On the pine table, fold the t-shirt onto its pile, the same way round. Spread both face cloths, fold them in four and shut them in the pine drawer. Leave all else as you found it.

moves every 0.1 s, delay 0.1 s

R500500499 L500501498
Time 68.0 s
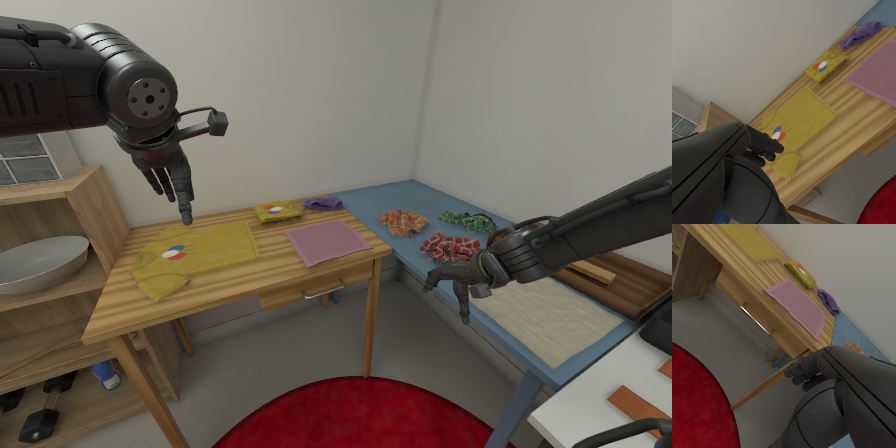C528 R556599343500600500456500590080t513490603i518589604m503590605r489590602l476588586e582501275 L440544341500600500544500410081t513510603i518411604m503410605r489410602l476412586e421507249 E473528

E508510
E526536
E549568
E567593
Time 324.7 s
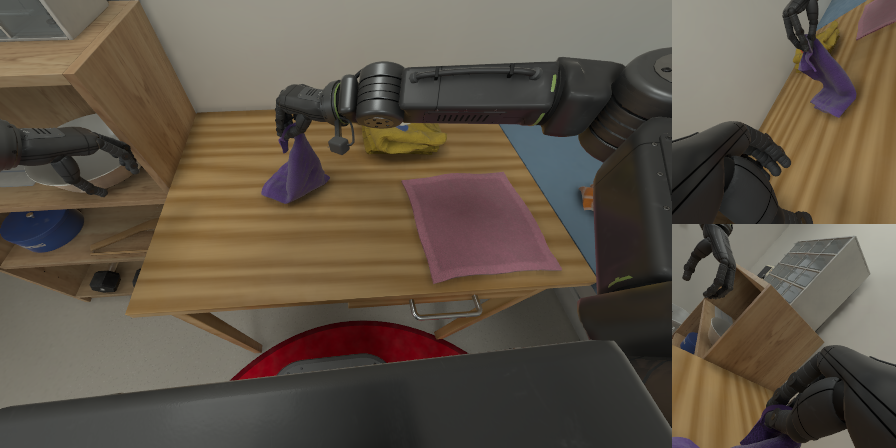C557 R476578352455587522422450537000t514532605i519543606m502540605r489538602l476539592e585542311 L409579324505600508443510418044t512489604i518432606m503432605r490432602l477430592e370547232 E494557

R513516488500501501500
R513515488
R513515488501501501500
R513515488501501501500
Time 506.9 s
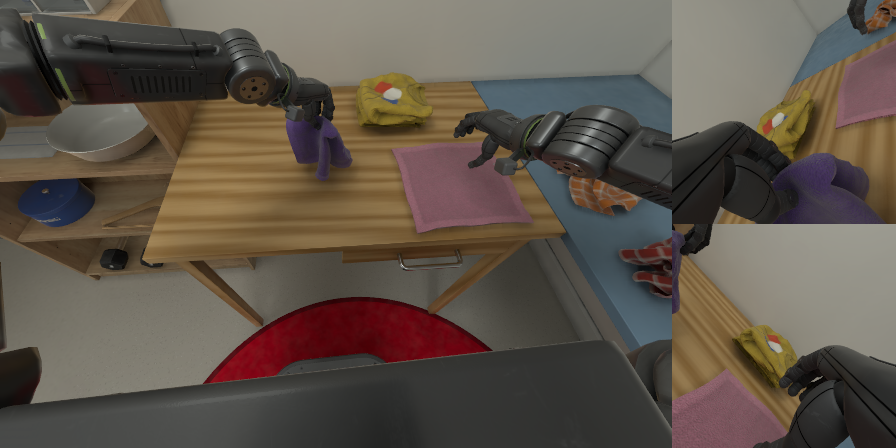C557 R564587348490594533473465590055t513505604i517573605m504573605r490573602l477574592e626551257 L493585364513598515435520427006t510468603i519449606m504449606r489454604l477455592e414527296 E494557

L502501501502487498500
L502500502503486498500t506479491r500504498
L502500502503486499500m500511496
L501500502503486499500
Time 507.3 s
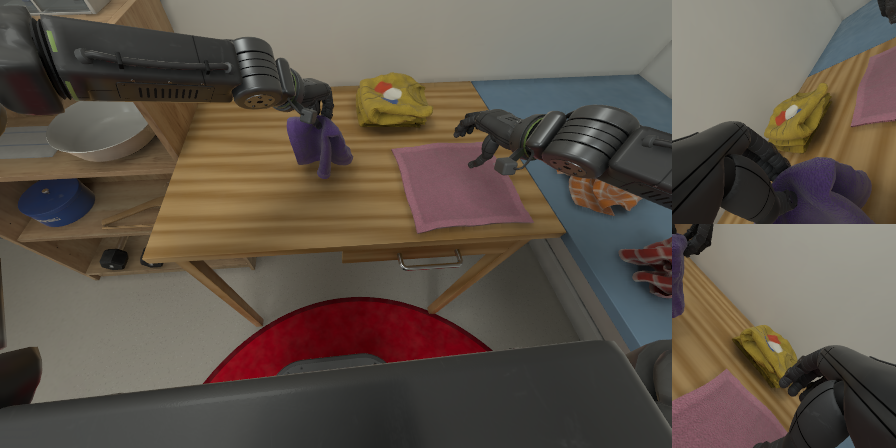C557 R564587348490594533473465590055t513505604i517573605m504573605r490573602l477574592e626551257 L493585365513597519447523418006t508468603i517450606m503449606r489453604l477455592e416527297 E494557

L502500501503487499500i500515494r501506497l500501500
L501500502503486498500t508478491m501511495
L501500502503487499500
L501500501503488499500m501511495r501505498e509499504
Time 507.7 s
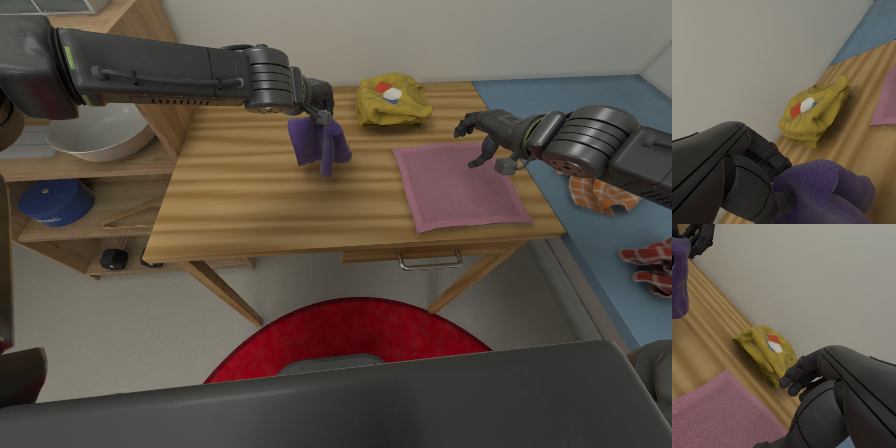C557 R564587348490594533473465590055t513505604i517573605m504573605r490573602l477574592e626551257 L494585366510597523459525413006t507468603i518450606m503449607r489454603l477456592e417528298 E494557

L501501501502490499500
L501501500502491499500
L500501500
L500501500501496500500
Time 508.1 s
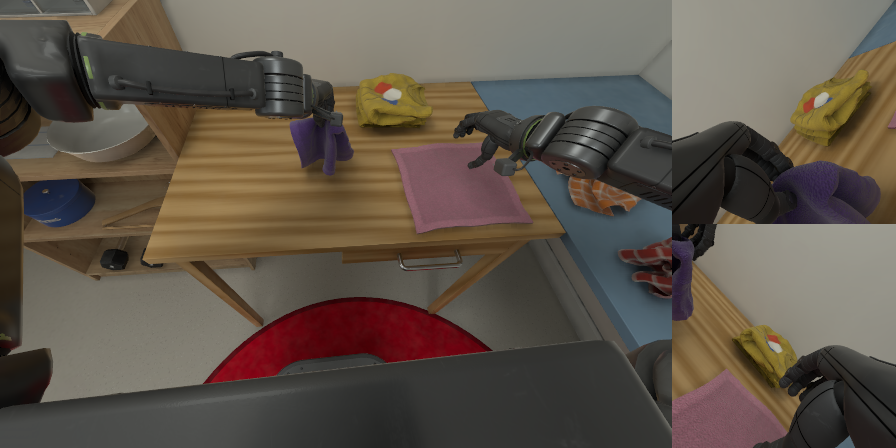C557 R564588348490594533473465590055t513505604i517573605m504573605r490573602l477574592e626551257 L494585367508596527472529408006t507469603i520451606m504449607r489454603l477456592e420529299 E494557

hold
L499500499
hold
hold
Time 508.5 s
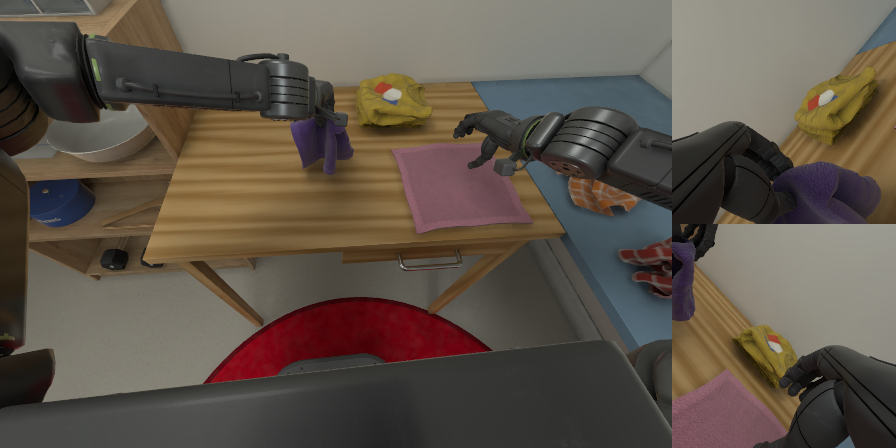C557 R564588348490594533473465590055t513505604i517573605m504573605r490573602l477574592e626551257 L495585368507596528475529408006t507469603i520451606m504449607r489454603l477456592e421529300 E494557

hold
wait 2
L499501499502500499500
L500501500503500499500
L500501500506500498500
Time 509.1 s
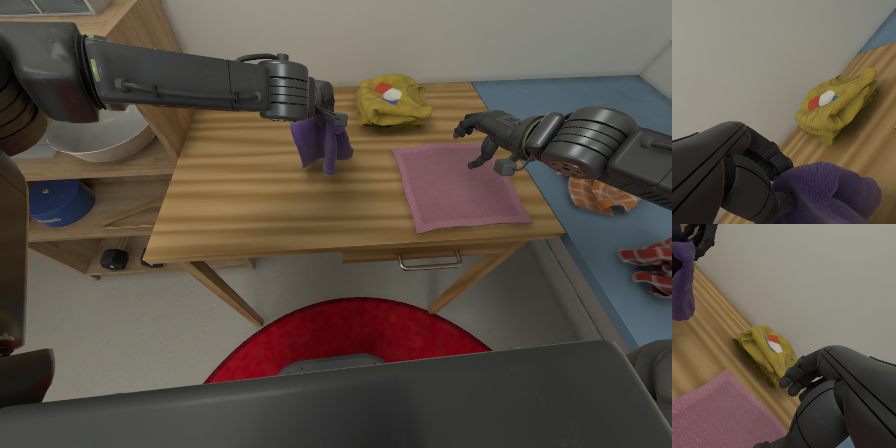C557 R564588348490594533473465590055t513505604i517573605m504573605r490573602l477574592e626551257 L494585368508595529475530408006t507469603i520451606m504449607r489454603l477456592e420529300 E494557

L500501501508500498500
L500501501510500497500
L500502501511500497500
L500503500512500496500
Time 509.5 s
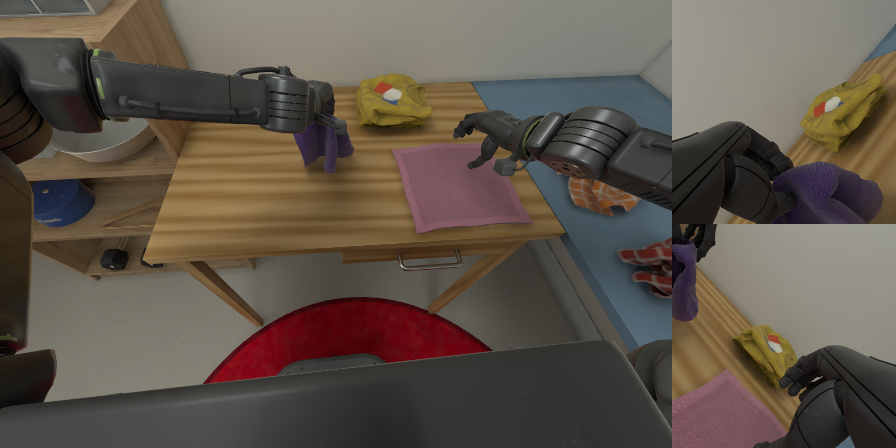C557 R564588348490594533473465590055t513505604i517573605m504573605r490573602l477574592e626551257 L495585368510592537476538411006t507468603i520451606m504449607r489454603l477456592e419532300 E494557

L500504500513500496500
L500504500512499497500
L500505500512499497500e497514501
L500504499511500497500
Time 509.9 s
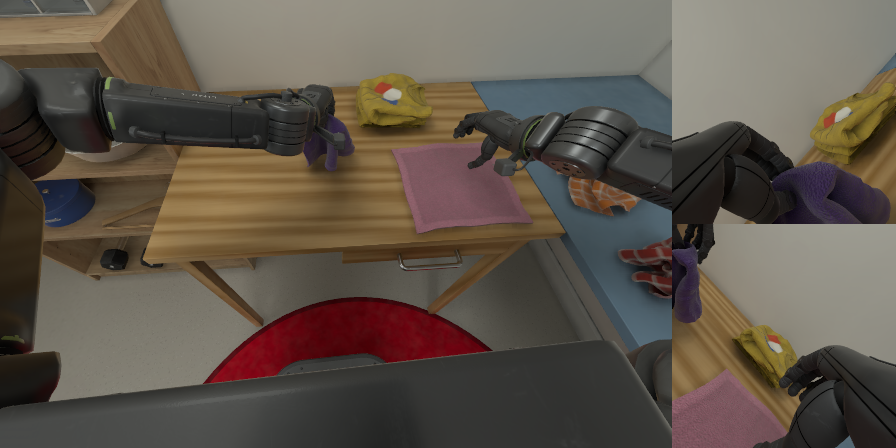C557 R564588348490594533473465590055t513505604i517573605m504573605r490573602l477574592e626551257 L495586369513586549478551417005t508468603i520451606m504449607r489454603l477456592e417538300 E494557

L500505499511500497500
L499505499510500497500
L499506499509500497500
L499505498508500498500
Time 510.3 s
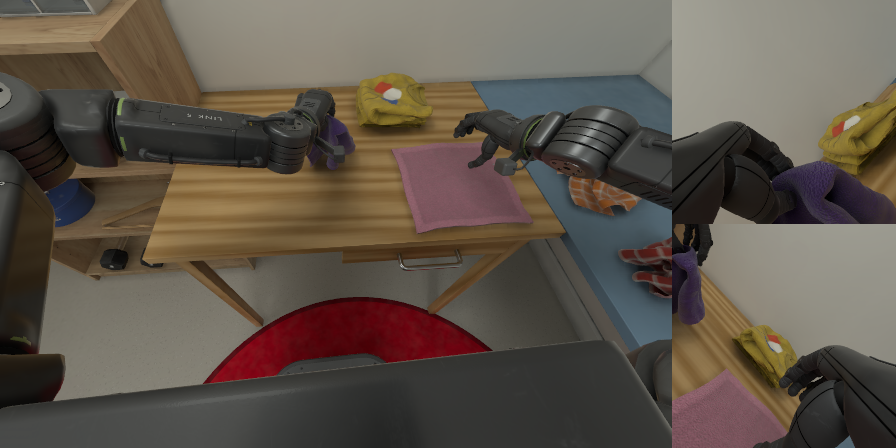C557 R564588348490594533473465590055t513505604i517573605m504573605r490573602l477574592e626551257 L496587370516579559479561423005t508468603i520451606m504449607r489455603l477456592e416542301 E494557

L499505498508500498500l500501500
L499506497507500498500
L499507497507500498500
L498509495506500498500
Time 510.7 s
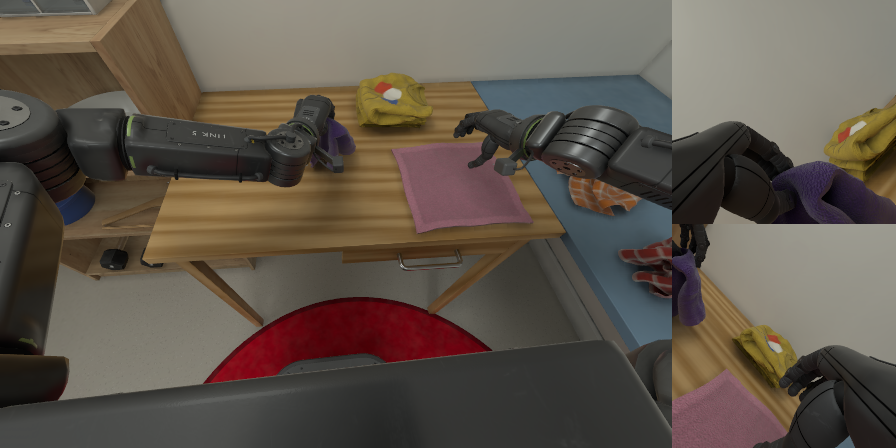C557 R564588348490594533473465590055t513505604i517573605m504573605r490573602l477574592e626551257 L495588370517574564481567428005t508468603i520451606m504449607r489455603l477457592e415547301 E494557

L497510493506500498500
L496511491505500498500
L495512489505500498500e496508498
L495513488505500499500e497510498
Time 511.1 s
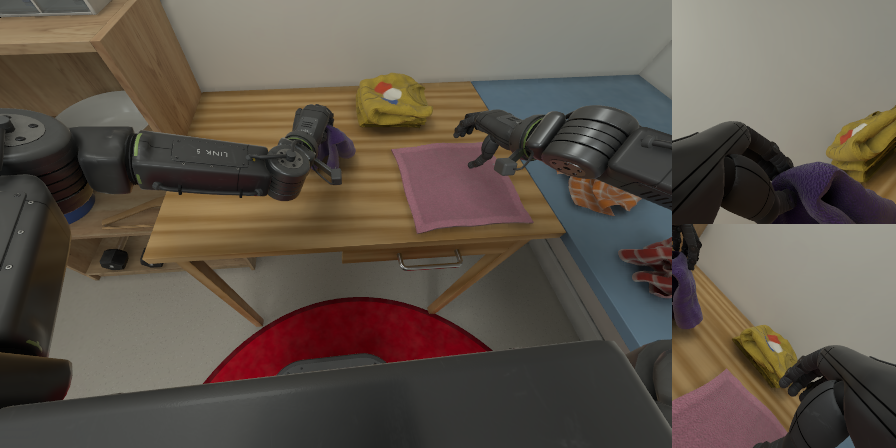C557 R564588348490594533473465590055t513505604i517573605m504573605r490573602l477574592e626551257 L495591368519569569482572433005t508468603i520451606m504449607r489455603l477457592e414552300 E494557

L495513487504500499500e497508498
L495512487e495508497
L495512487
L495511488
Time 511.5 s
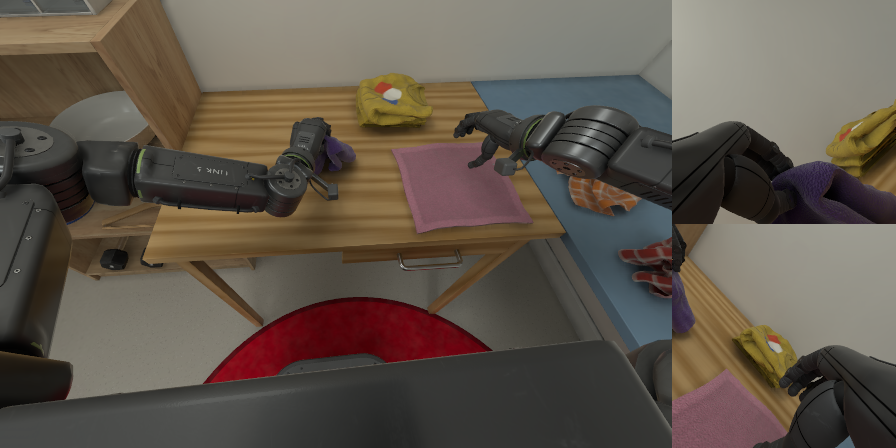C557 R564588348490594533473465590055t513505604i517573605m504573605r490573602l477574592e626551257 L493595364520566572483575436005t508468603i520451606m504449607r489455603l477457592e413555299 E494557

L496511489
L496510489
L496510488
L495509488
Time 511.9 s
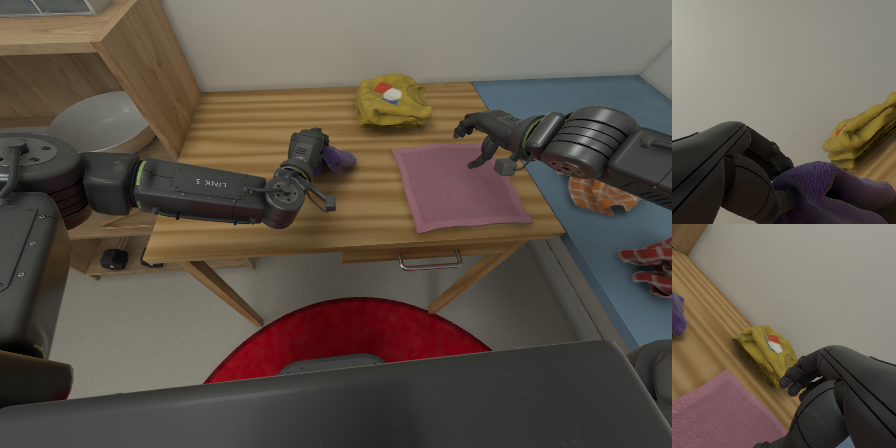C557 R564588348490594533473465590055t513505604i517573605m504573605r490573602l477574592e626551257 L492599361520566572483575436005t508468603i520451606m504449607r489455603l477457592e412558298 E494557

L495510488
L496509489
L497508491
L497506493
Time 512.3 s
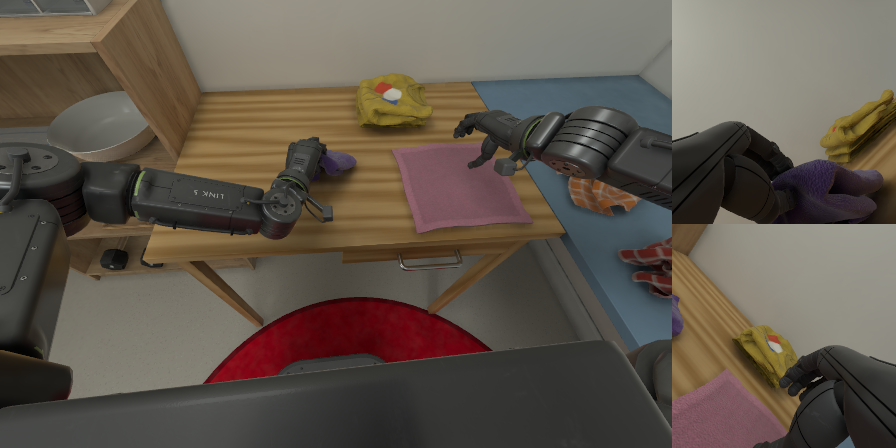C557 R564588348490594533473465590055t513505604i517573605m504573605r490573602l477574592e626551257 L491601357520566572483575436005t508468603i520451606m504449607r489455603l477457592e410560297 E494557

L498505494
hold
hold
hold
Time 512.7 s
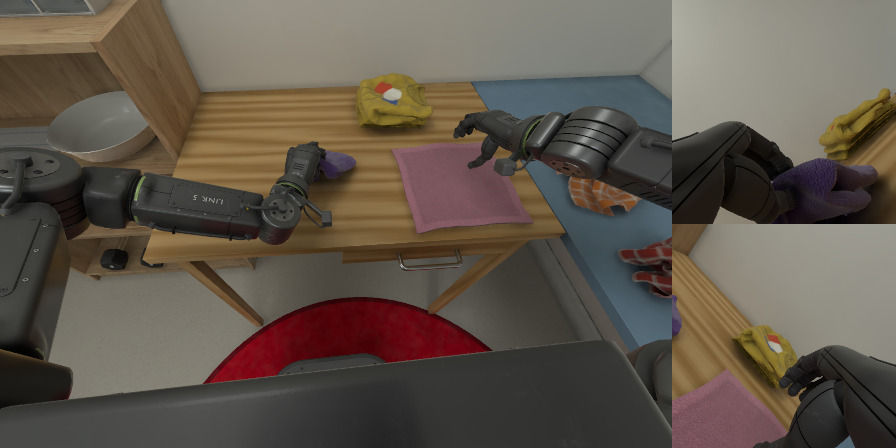C557 R564588348490594533473465590055t513505604i517573605m504573605r490573602l477574592e626551257 L491603356520566572483575436005t508468603i520451606m504449607r489455603l477457592e409561297 E494557

hold
L499500499
L499500499501500500500
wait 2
L499498500e502494502
L499495500
L500491502
L500487503
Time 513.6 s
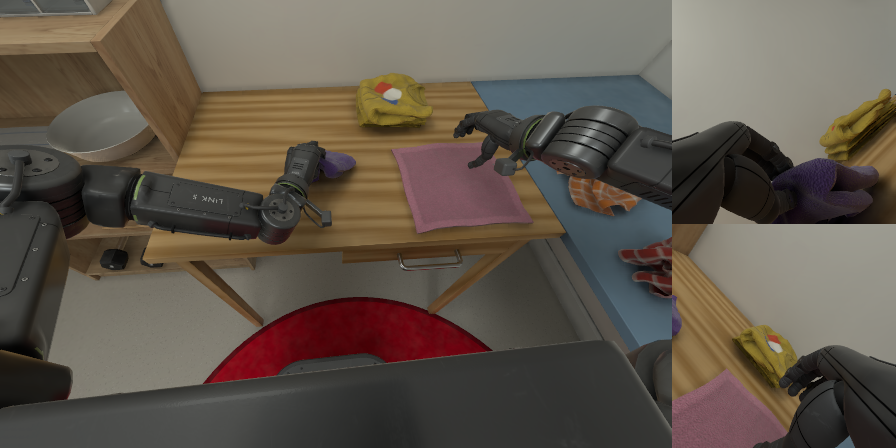C557 R564588348490594533473465590055t513505604i517573605m504573605r490573602l477574592e626551257 L491602356520566572483575436005t508468603i520451606m504449607r489455603l477457592e410560297 E494557

L500484506
L501482507
L501481509
L500480510e501483502
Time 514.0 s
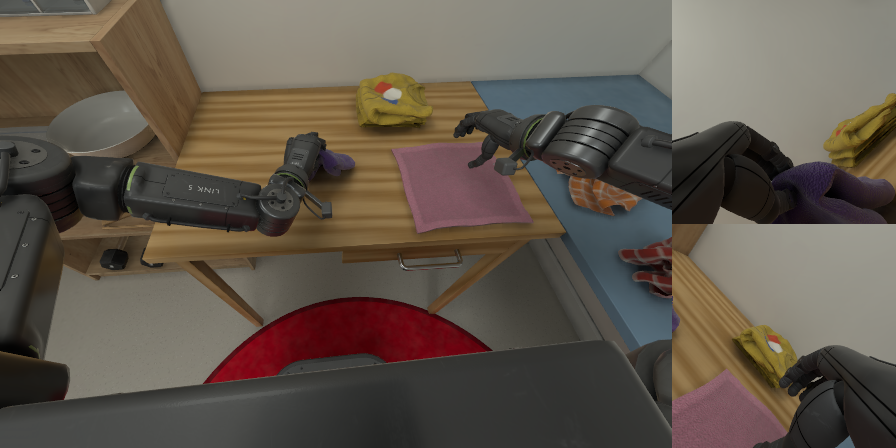C557 R564587348490594533473465590055t513505604i517573605m504573605r490573602l477574592e626551257 L491597357520566572483575436005t508468603i520451606m504449607r489455603l477457592e409557297 E494557

L500481511
L500482511
L500483513501499500500
L500482514
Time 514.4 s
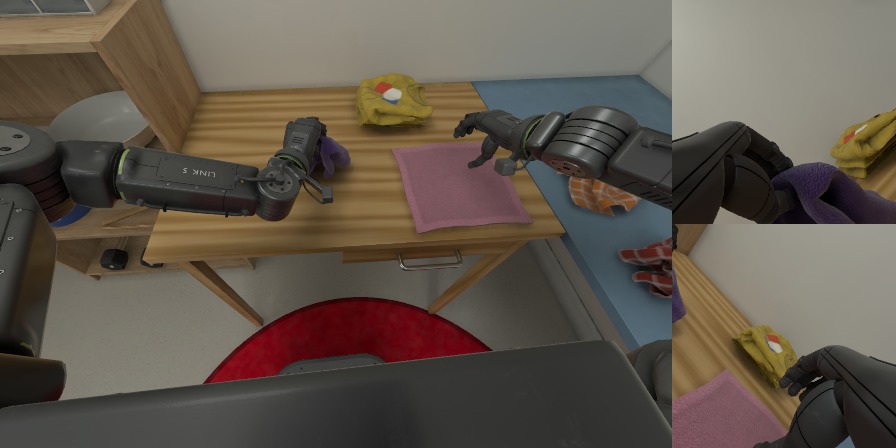C557 R564588348490594533473465590055t513505604i517573605m504573605r490573602l477574592e626551257 L491592361520566572483575436005t508468603i520451606m504449607r489455603l477457592e410553298 E494557

L500483516501498500500
L500483517501497500500
L500485518500497500500e508488504
L500487519500497499500e508490504
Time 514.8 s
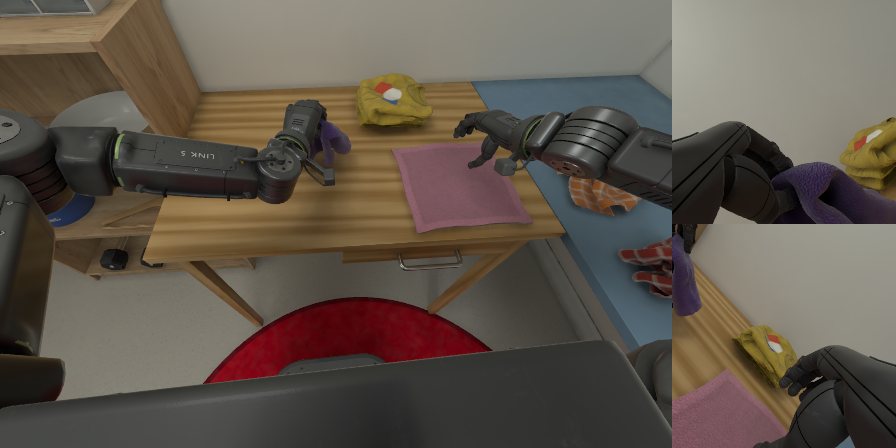C557 R564588348490594533473465590055t513505604i517573605m504573605r490573602l477574592e626551257 L492585367518566573484575436005t508468603i520451606m504449607r489455603l477457592e411550298 E494557

L499490519e509490504
L498494519501498499500e509494504
L498497519501498500500e509496504
L497499520e508501504
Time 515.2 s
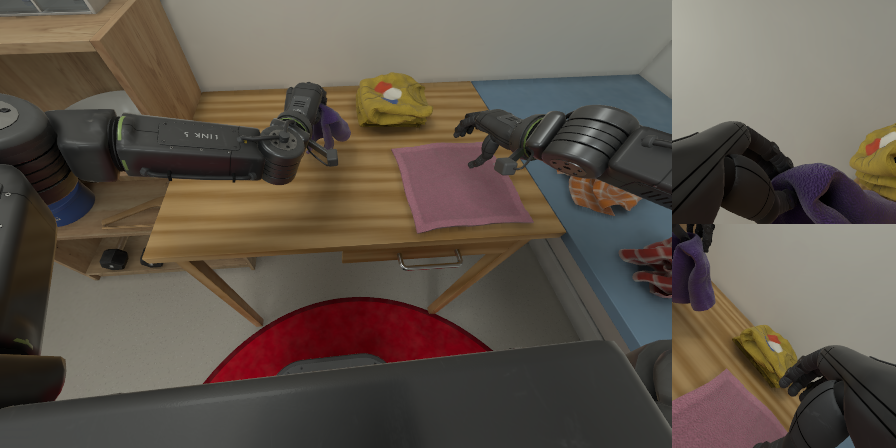C557 R564587348490594533473465590055t513505604i517573605m504573605r490573602l477574592e626551257 L492581373517566574486575436005t508468603i520451606m504449607r489455603l477457592e414547300 E494557

L497499520500498500500e509500504
L497500520500498500500
L497501520
L497500521500498500500
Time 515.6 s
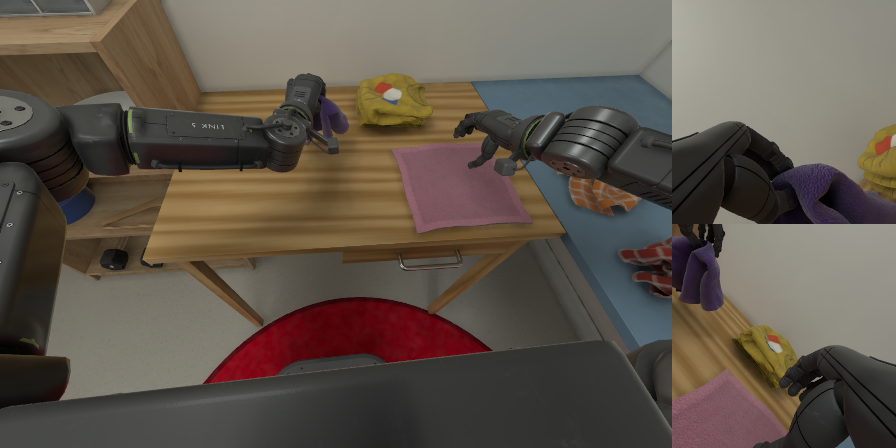C557 R564588348490594533473465590055t513505604i517573605m504573605r490573602l477574592e626551257 L491581379515566574487575436005t508468603i520452606m504449607r489455603l477457592e416547301 E494557

L497501521
L497501521
L497501522501498500500
L497501522e512501504
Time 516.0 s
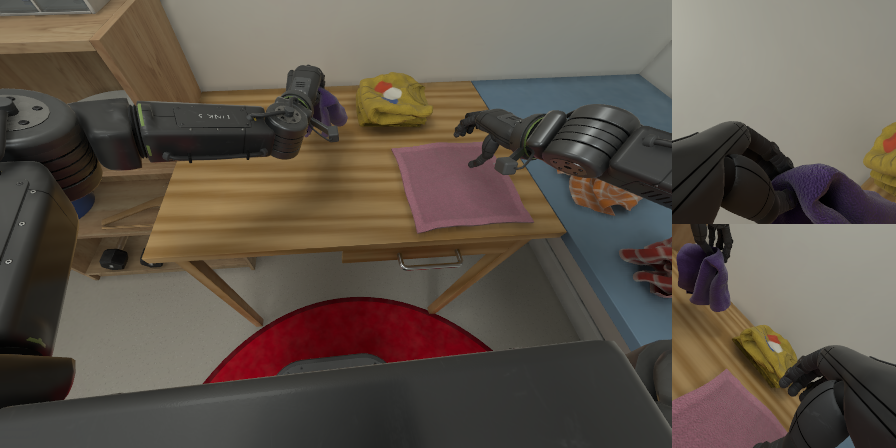C557 R564587348490594533473465590055t513505604i517573605m504573605r490573602l477574592e626551257 L491581387514566574488575435005t508468603i520452606m504449607r489455603l477457592e419548302 E494557

L497501522e514501505
L497502522e514501505
L497502520500499499500
L497502518
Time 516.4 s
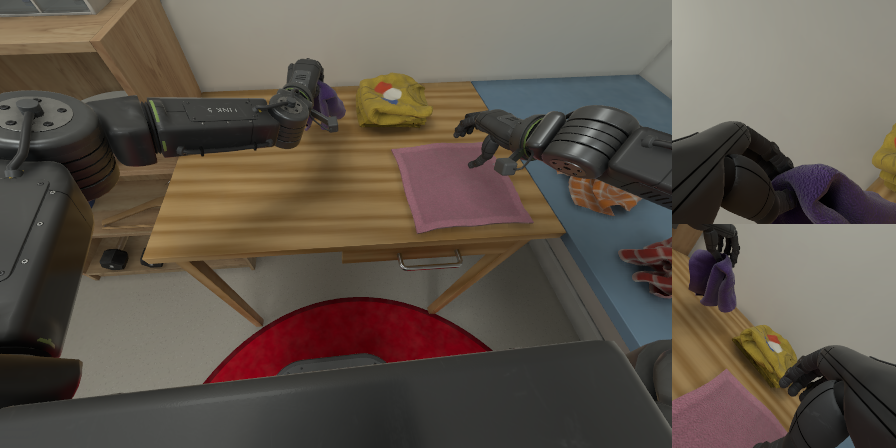C557 R564587348490594533473465590055t513505604i517573605m504573605r490573602l477574592e626551257 L490582394513566574488575435005t508468603i520452606m504449607r489455603l477457592e423549303 E494557

L498501514
L498501510
hold
L499500502
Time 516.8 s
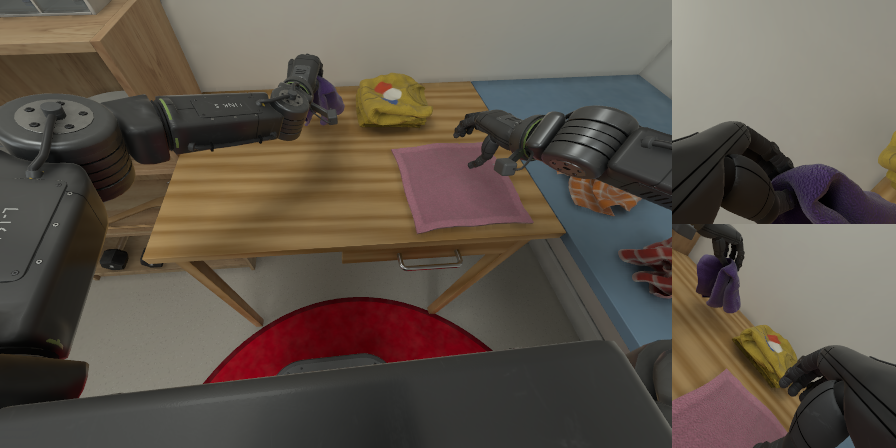C557 R564588348490594533473465590055t513505604i517573605m504573605r490573602l477574592e626551257 L489582401513566574489575435005t508468603i520452606m504449607r489455603l477457592e427551304 E494557

L499500500
hold
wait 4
L497500497500501500500
L495500495499502501500
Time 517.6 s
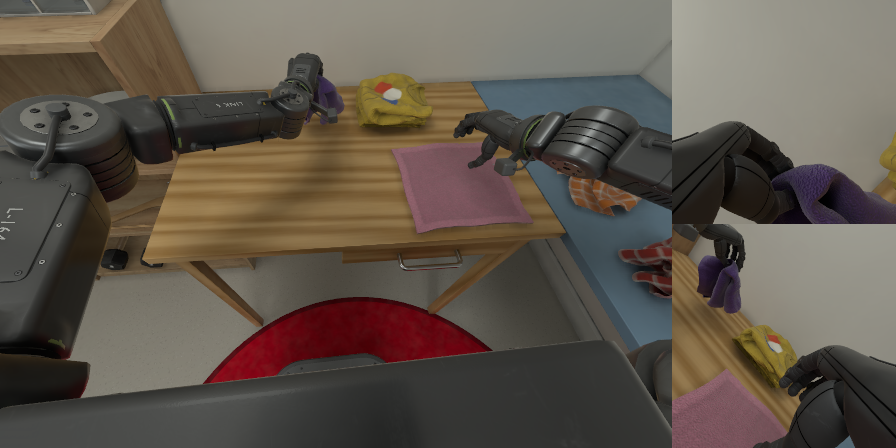C557 R564588348490594533473465590055t513505604i517573605m504573605r490573602l477574592e626551257 L489582402513566574489575435005t508468603i520452606m504449607r489455603l477457592e427551305 E494557

L492499492497504501500
L489498490496505501500
L486497487495507501500
L485497485494508501500
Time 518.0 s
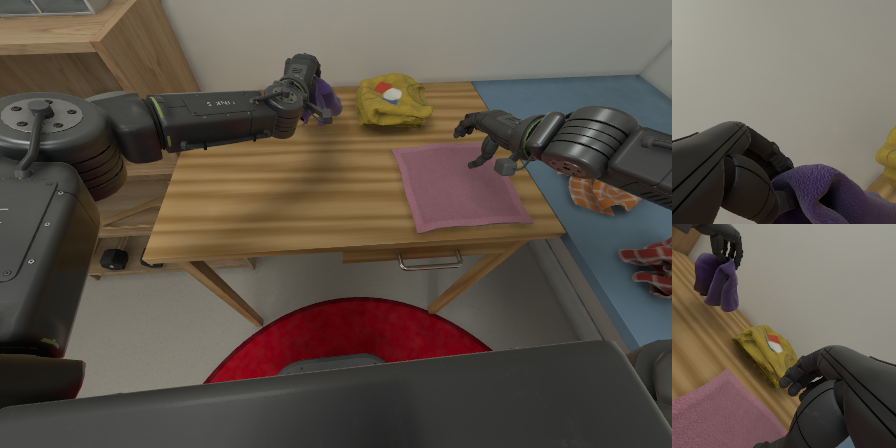C557 R564588348490594533473465590055t513505604i517573605m504573605r490573602l477574592e626551257 L487582400514568572486573434005t508468603i520452606m504449607r490455603l477457592e424550304 E494557

L483498483493510501500
L483497483492510502500
L482498483492510502500m500512495e478478488
L483497483493510502500e481476488
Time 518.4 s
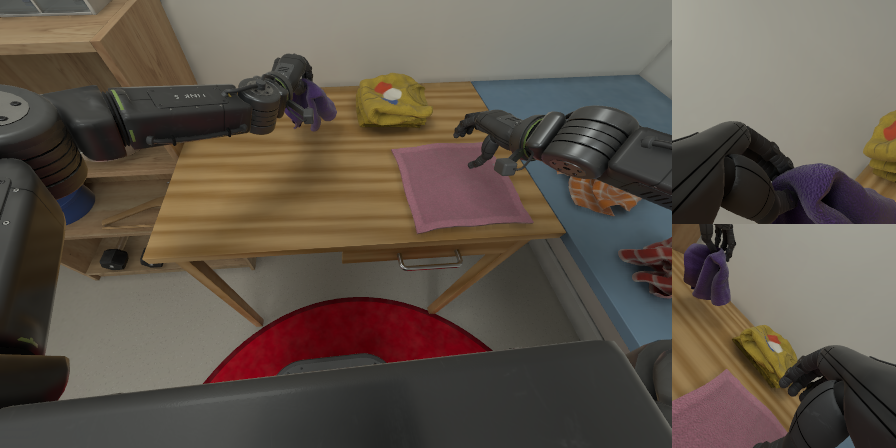C557 R564588348490594533473465590055t513505604i517573605m504573605r490573602l477574592e626551257 L483581395520573565478568430005t508468604i520452606m504449607r490456602l477457592e415545300 E494557

L483498483493510502500t506477490e482479488
L483498483493510502500e483479487
L483498483493510503500t506477490
L483499483493510503500
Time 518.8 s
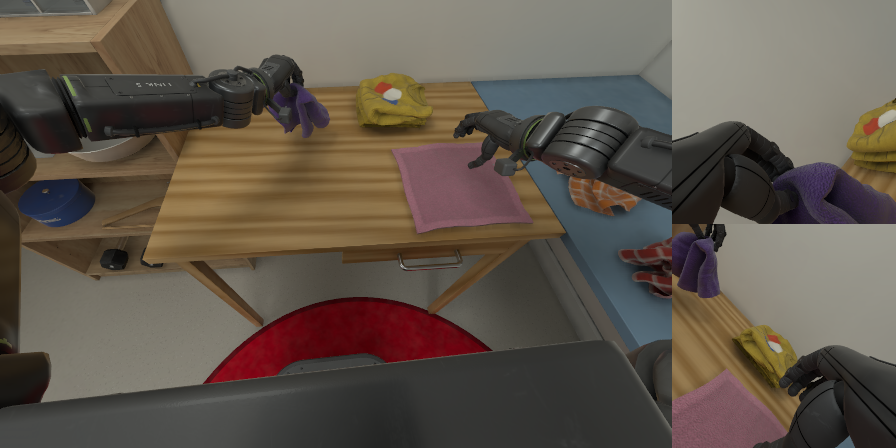C557 R565588348490594533473465590055t513505604i517573605m504573605r490573602l477574592e626551257 L478581389525579557469562428005t509469604i520452606m504450607r490456602l477457592e409539296 E494557

L483499483493510503500
L483499483494510503500
L483498483494510504500i497514495
L484499483494510504500
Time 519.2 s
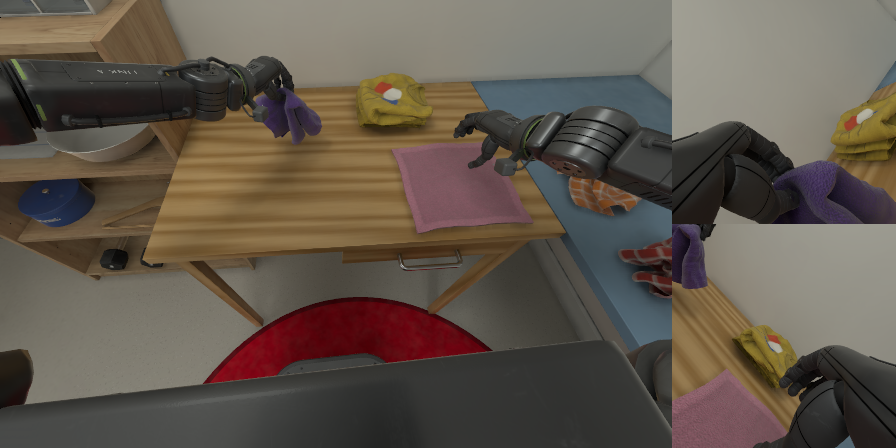C557 R565588348490594533473465590055t513505604i517573605m504573605r490573602l477574592e626551257 L472580384528583548458555428005t510469604i519452605m504450607r490457602l477457592e404533292 E494557

L484499483494510504500
L485500483494509504500t505476490i499514494
L485500483495509505500l500501500
L485500483495509505500
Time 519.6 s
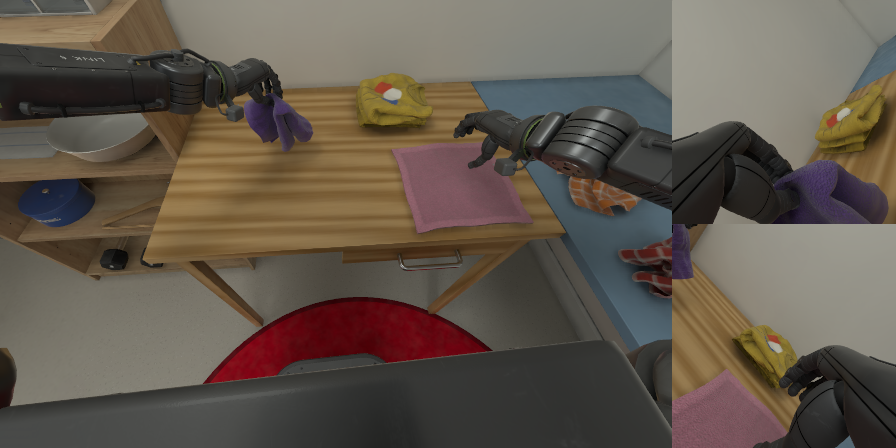C557 R565588348490594533473465590055t513505604i517573605m504573605r490573602l477574592e626551257 L468580379529587540449549429005t510469604i517452606m504451607r490457602l477457592e402527289 E494557

L485500483495509505500t505475489m500510495
L485500483495509505500
L485500483495510505500
L485500483495510505500m501510495
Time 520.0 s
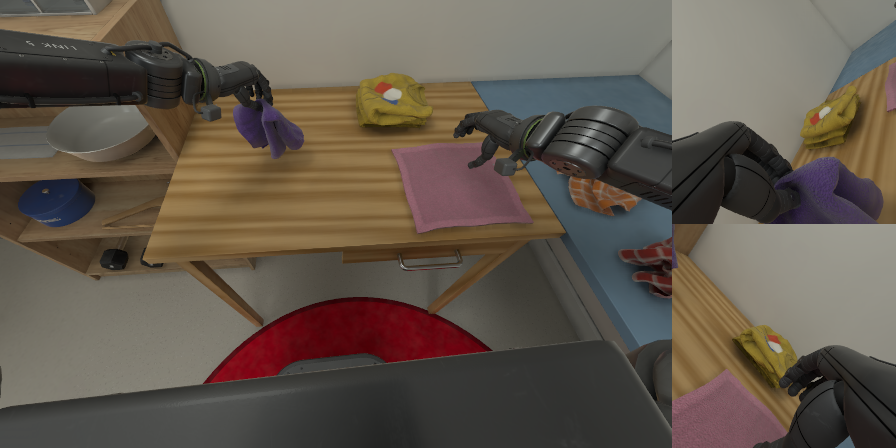C557 R565588348490594533473465590055t513505604i517573605m504573605r490573602l477574592e626551257 L463580373527591531438542433005t511469604i517452606m503451607r490458601l477458592e401521286 E494557

L485500483495510505500
L486500483496510505500
L486500483496510505500e497493493
L486501483496510506500e495497493
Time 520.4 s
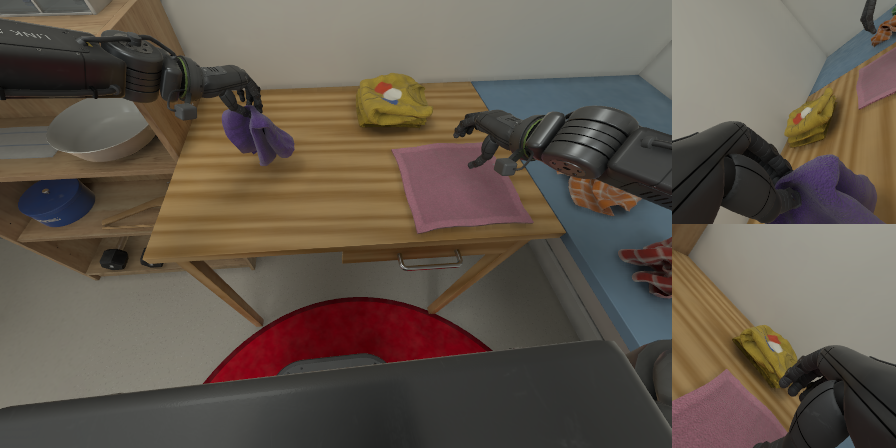C557 R565588348490594533473465590055t513505604i517573605m504573605r490573602l477574592e626551257 L458580367525594524429535439005t511469604i517452606m503452606r490458601l477458592e401517283 E494557

L486501484496509506500e493500494
L486501484496510506500e493501494
L486501484496510506500e493502494
L486501483496510506500e492503494
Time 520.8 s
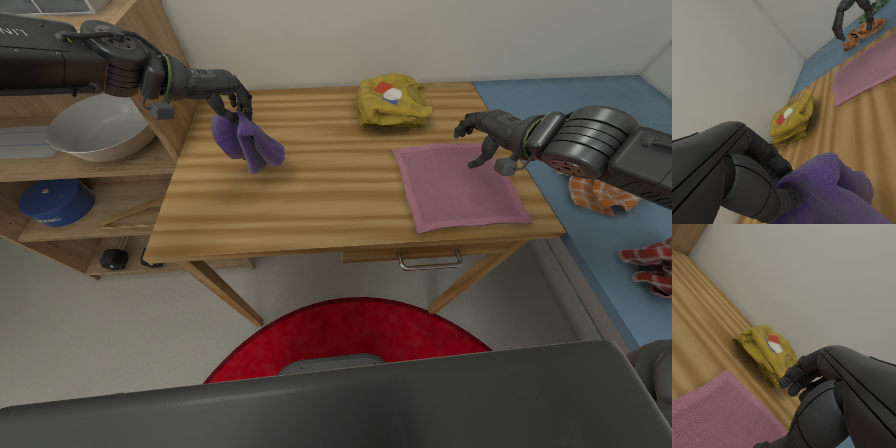C557 R565587348490594533473465590055t513505604i517573605m504573605r490573602l477574592e626551257 L453580362522596517421527446004t512469605i517452606m503452606r490458601l477458592e398517280 E494557

L487501483496510506500e492504494
L486502483496510506500e492505495
L487502483497510506500e492506495
L486502484497510506500e491507495
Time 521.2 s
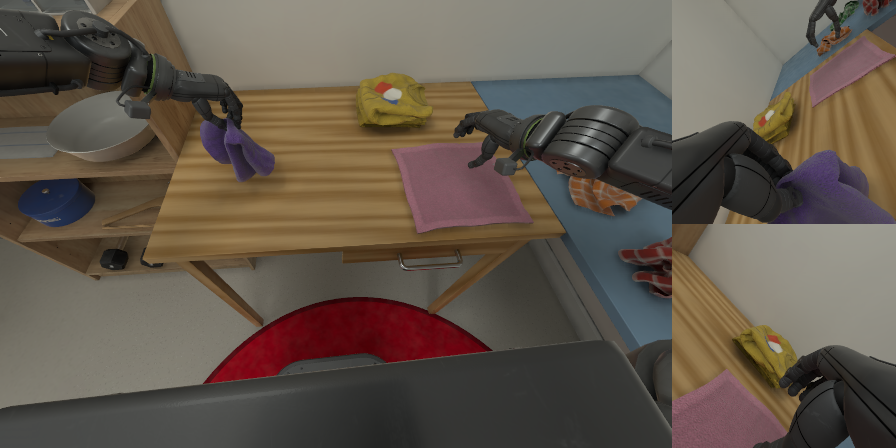C557 R565587348490594533473465590055t513505604i517573605m504573605r490573602l477574592e626551257 L449580357517598512414521453004t513469605i517452606m503453606r490459601l477458592e395518278 E494557

L487502483497510506500e492507496
L487502483497510506500i500514494e492507496
L488502483497511506500e493507496
L488502483497511506500e493509497
